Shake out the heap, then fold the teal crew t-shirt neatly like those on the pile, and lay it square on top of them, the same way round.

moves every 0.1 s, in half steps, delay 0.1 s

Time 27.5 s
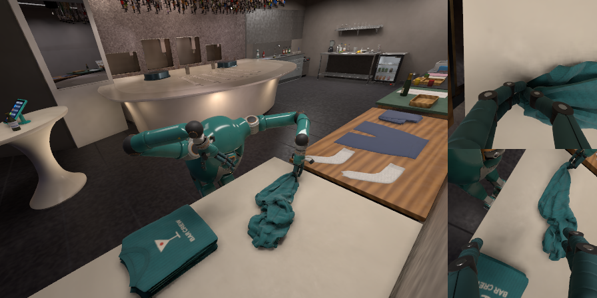C528 R484628450535591523588476459126t500425646i512574647m488574647e393597449 L597686500500600500431500427000t500509645i512498646m488493647e619623572

R513490545532534501500e494522489
R511488549533534504500e499520487
R512488551533532506500e502518486
R511488555534530508500e504516486
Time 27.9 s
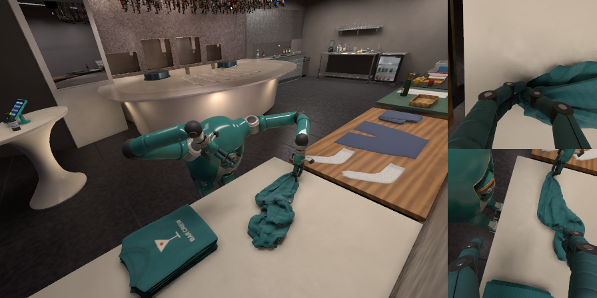C528 R487626460541584534574490434126t500425646i512574647m488574647e392601446 L597686500500600500431500427000t500509645i512498646m488494647e619623572

R508488556536530512500e506514485
R507486558537528514500
R507486560534526517500
R505492557530518517500
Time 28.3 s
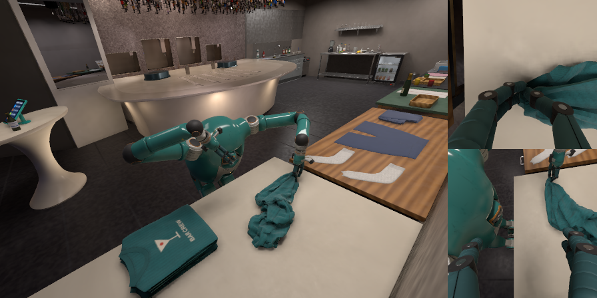C528 R488623473543578546558516420126t500425646i512574647m488574647e394604443 L597686500500600500431500427000t500509645i512498646m488494647e619623572

R510500546517500510500e530508472
R519514526496466494500e551504459
R528528510476436481500e572504446
R532538497466426472500e577502453
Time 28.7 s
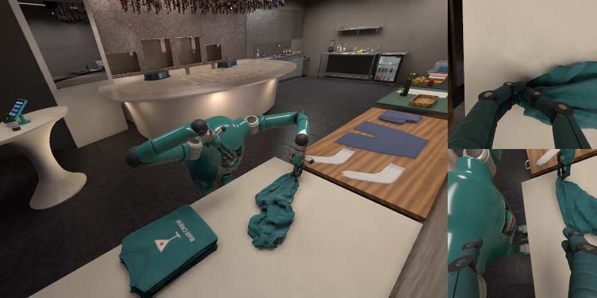C528 R491624481534576555567521429126t500425646i512574647m488574647e405606434 L597686500500600500431500427000t500509645i512498646m488494647e619623572

R533538490465426471500e572500462
R533536490466424472500e574496467
R532538492467424475500e573494473
R534540493467424477500e571490479
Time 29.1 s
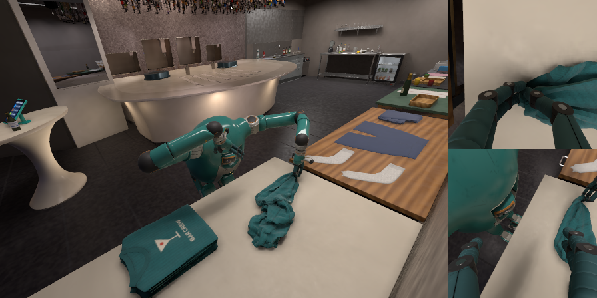C528 R498633479520584550597491475126t500425646i512574647m488574647e421605426 L597686500500600500431500427000t500509645i512498646m488494647e619623572

R534538493468424479500e573486484
R533536495469422482500e575482489
R531538494469422486500e577480494
R531536494470424489500e573482497
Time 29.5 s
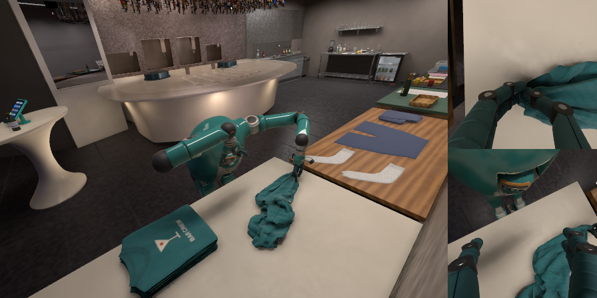C528 R505642478508593536591478536126t500425646i512574647m488574647e437602424 L597686500500600500431500427000t500509645i512498646m488494647e619623572

R529534493471424492500e571480503
R527534492472424494500e568478508
R526532492473424497500e566474514
R526530490474426499500e564476517
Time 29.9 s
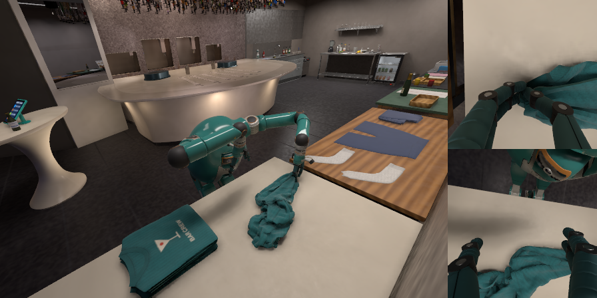C528 R511650475497599516554488583126t500425646i512574647m488574647e453597425 L597686500500600500431500427000t500509645i512498646m488494647e619623572

R525526489474430504500e565478520
R523524488475432507500e558478521
R524520486476434509500e556474527
R524518486477436512500e551474527
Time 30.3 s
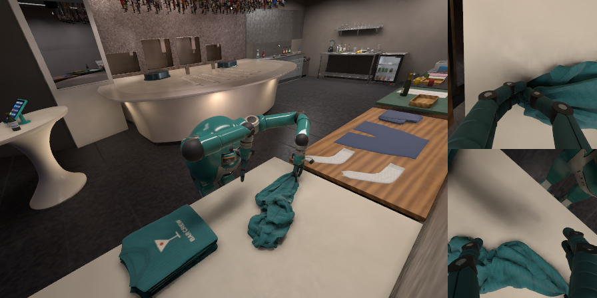C528 R516655472490599494504507600126t500425646i512574647m488574647e466592430 L597686500500600500431500427000t500509645i512498646m488494647e619623572

R524514486476440514500e551476529
R524512484476442514500e548480530
R530512487476444514500e548480534
R537508495475448511500e553482539
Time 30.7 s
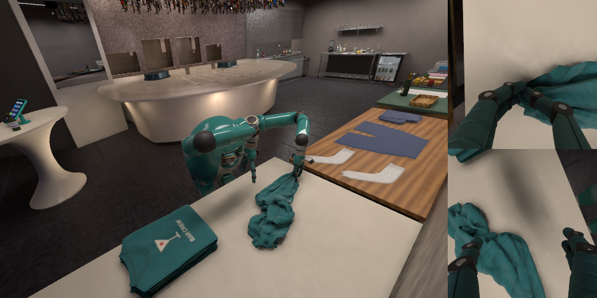C528 R522658468488595471459522589126t500425646i512574647m488574647e477587436 L597686500500600500431500427000t500509645i512498646m488494647e619623572

R548504506476454505500e554488537
R556502516480466496500
R561502529487476485500
R563500541494484480500
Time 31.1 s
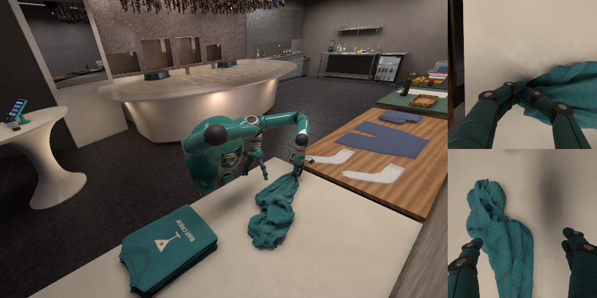C528 R533659470498588453434534567126t500425646i512574647m488574647e488586444 L597686500500600500431500427000t500509645i512498646m488494647e619623572

R561498549500490476500e539514521
R555498553505496474500e535522515
R549498552507500475500e529518513
R544496548508500477500e525514513
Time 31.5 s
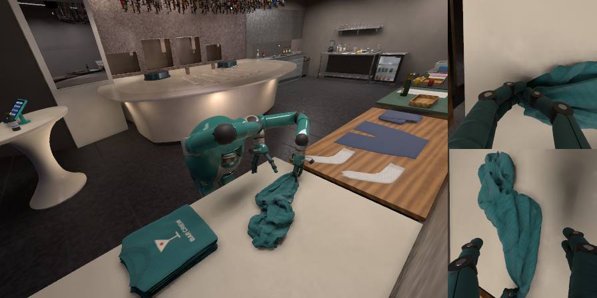C528 R546659481516587454438545564126t500425646i512574647m488574647e496589449 L597686500500600500431500427000t500509645i512498646m488494647e619623572

R535494544509500480500e519512511
R528496536510500483500
R521496527508500486500
R513498519506500492500
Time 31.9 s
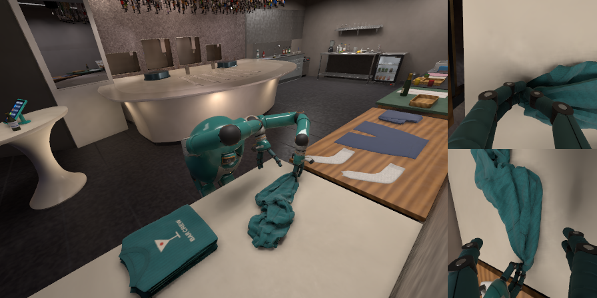C528 R554658490529587459444550567126t500425646i512574647m488574647e500591451 L597686500500600500431500427000t500509645i512498646m488494647e619623572

R508498512
R504500506501500498500
R502500501
hold
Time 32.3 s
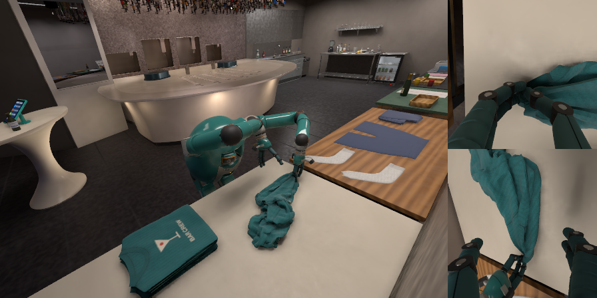C528 R556657492531587461446550568126t500425646i512574647m488574647e500591452 L597686500500600500431500427000t500509645i512498646m488494647e619623572

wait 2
Rt500501500i500499500m500499500
R500504500t500509500i500491500m500491500
R503506499t500512500i500488500m500488500
R505510498502500501500t500511500i500489500m500489500
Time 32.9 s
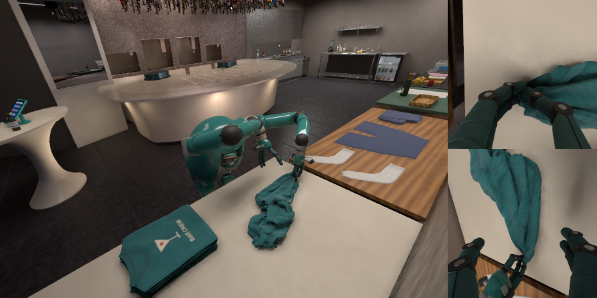C528 R556658492531587461446550568115t500433646i512565647m488565647e501592452 L597686500500600500431500427000t500509645i512498646m488494647e619623572

R506514496503500503500t500508499i500490499m500490499
R506514496t500506500i500489500m500489500
R506514496502500501500t500506500i500489500m500489500
R506514496502500501500t500506500i500488500m500488500
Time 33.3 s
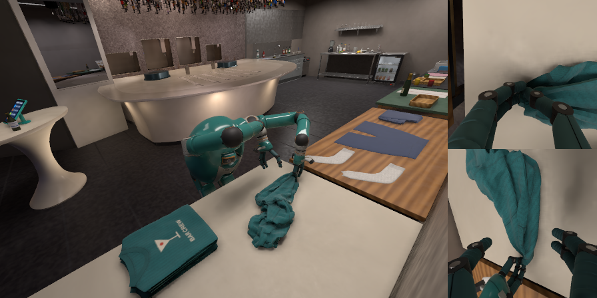C528 R557661491530588462445548569093t500442646i512552647m488552647e501594451 L597686500500600500431500427000t500509645i512498646m488494647e619623572

R506514496502500501500t500507500i500489500m500489500
R506514496502500501500t500508500i500489500m500489500
R506514496502500501500t500508500i500488500m500488500
R505514498503500503500t500509500i500488500m500488500
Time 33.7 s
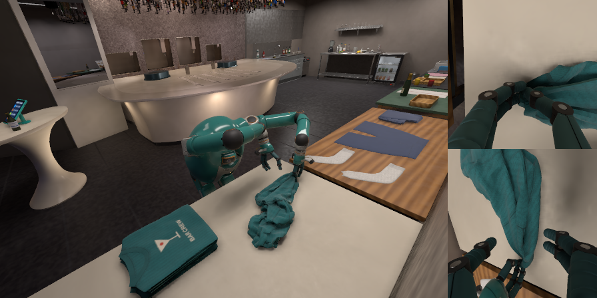C528 R559664490529588464445547569071t500451646i512539647m488539647e502596450 L597686500500600500431500427000t500509645i512498646m488494647e619623572

R505514498t500509500i500488500m500488500
R506514496502500501500t500509500i500489500m500489500
R506514496502500501500t500511500i500494500m500494500
R504514495t500512500i500495500m500495500
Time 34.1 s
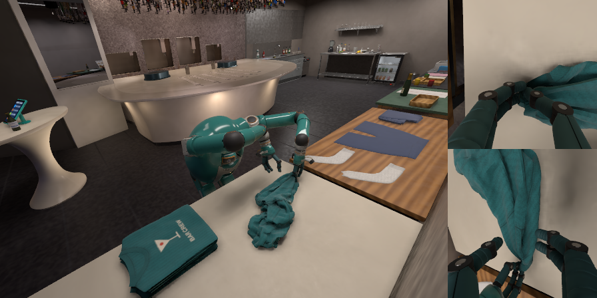C528 R560667489528590465444545570047t500462646i512526647m488526647e503599449 L597686500500600500431500427000t500509645i512498646m488494647e619623572

R506514496502500501500t500512500i500498500m500498500
R506514496504500502500t500503499i500496499m500496499
R504514495t500510497i500491498m500491498
R505514493501500503500t500504499i500498499m500498499
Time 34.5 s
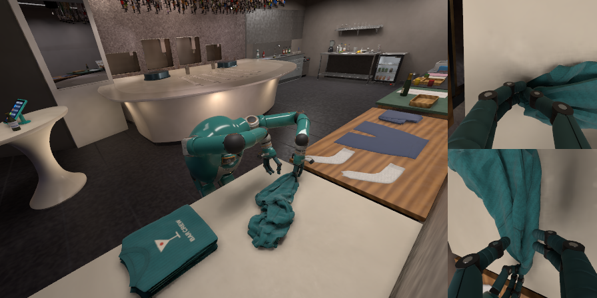C528 R561670489527590467444543571032t500472645i512522646m488522646e503601449 L597686500500600500431500427000t500509645i512498646m488494647e619623572

R506514496501500503500t500510498i500495499m500495499
R506514496502500501500t500499501i500505501m500505501
R504514495502500501500
R504514495
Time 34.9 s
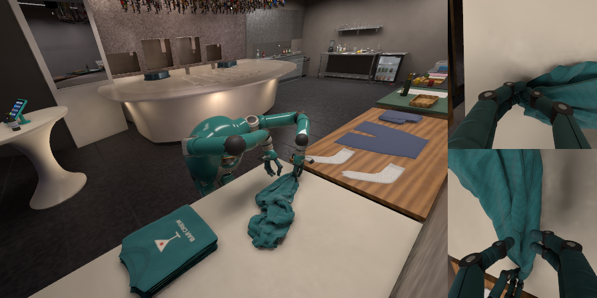C528 R562673487525591468443541571028t500477645i512522646m488522646e504604448 L597686500500600500431500427000t500509645i512498646m488494647e619623572

R505514498t500498501
R506514496
R504514495
R504514495
